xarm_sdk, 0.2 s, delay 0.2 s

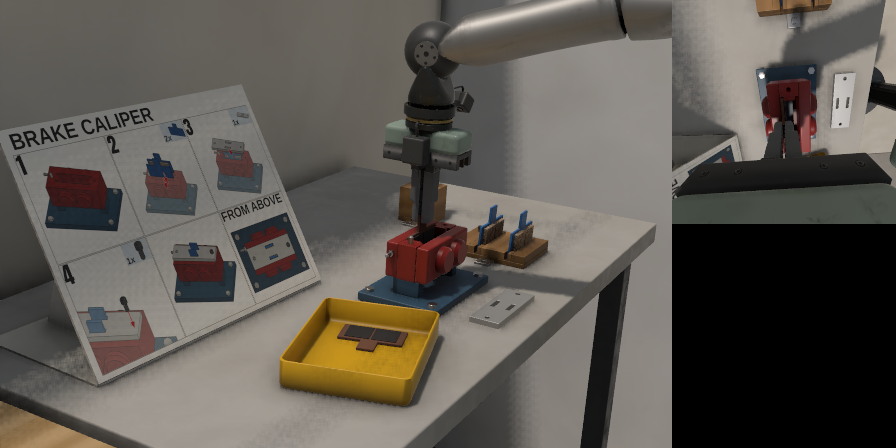R 553 -129 113, 0 0 -100, -100 -2 0, 3. Camera -61 1075 524, 51 -81 -31, -84 -54 4
arm.set_servo_cartesian([552.7, -128.6, 113.4, -180.0, 0.1, -89.1])
arm.set_gripper_position(25)

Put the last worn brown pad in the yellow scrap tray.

arm.set_servo_cartesian([546.1, -111.3, 184.7, -177.3, -0.2, -94.1])
arm.set_gripper_position(1)
